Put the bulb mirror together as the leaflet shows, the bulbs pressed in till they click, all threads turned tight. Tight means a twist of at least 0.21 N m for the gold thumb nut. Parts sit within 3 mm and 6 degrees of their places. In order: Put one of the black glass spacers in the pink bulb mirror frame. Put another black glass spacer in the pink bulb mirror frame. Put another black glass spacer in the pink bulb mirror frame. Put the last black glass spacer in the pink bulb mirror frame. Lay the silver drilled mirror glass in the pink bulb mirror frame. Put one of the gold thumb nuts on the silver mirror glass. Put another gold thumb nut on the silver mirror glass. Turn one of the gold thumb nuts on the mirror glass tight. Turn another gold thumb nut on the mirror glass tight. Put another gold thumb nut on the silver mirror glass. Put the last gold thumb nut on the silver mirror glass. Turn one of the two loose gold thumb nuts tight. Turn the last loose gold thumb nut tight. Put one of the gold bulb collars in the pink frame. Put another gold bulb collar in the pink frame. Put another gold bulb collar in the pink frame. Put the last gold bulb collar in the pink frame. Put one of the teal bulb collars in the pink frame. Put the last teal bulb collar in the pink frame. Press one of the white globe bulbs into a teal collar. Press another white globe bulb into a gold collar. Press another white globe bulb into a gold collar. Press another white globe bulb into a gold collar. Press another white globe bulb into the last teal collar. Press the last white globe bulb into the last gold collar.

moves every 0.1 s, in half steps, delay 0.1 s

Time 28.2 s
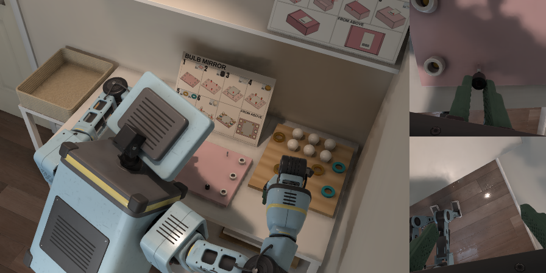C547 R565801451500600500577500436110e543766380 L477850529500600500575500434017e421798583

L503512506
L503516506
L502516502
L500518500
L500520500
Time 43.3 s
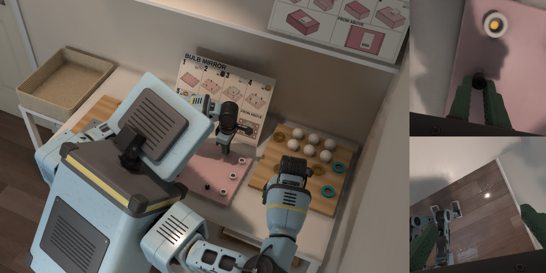C547 R565801451500600500577500436110e543766380 L528855557500600500456500410017e451804562

L500522500
L500518500
L500514500
hold
hold
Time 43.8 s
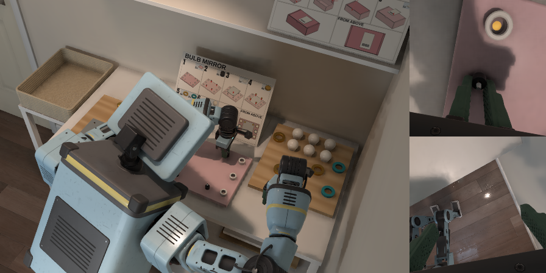C547 R565801451500600500577500436110e543766380 L528860557500600500456500410017e451807562

hold
L500500500500500500519
hold
hold
hold
L500480500
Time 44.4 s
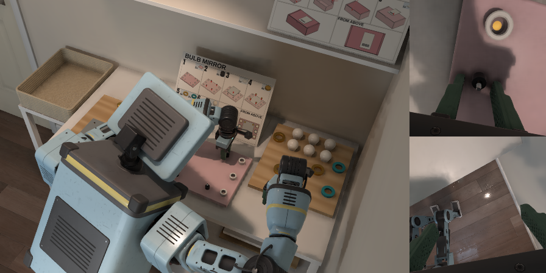C547 R565801451500600500577500436110e543766380 L528860557500600500456500410036e451807562

L500446500
L500422498e499454496
L500420498e504450491
L500440500
L500472500
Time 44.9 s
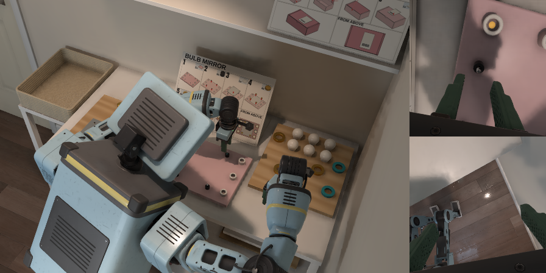C547 R565801451501600500577500436110e543766380 L528845557500600501456501410036e451799561

hold
hold
hold
B500502505
B499508517
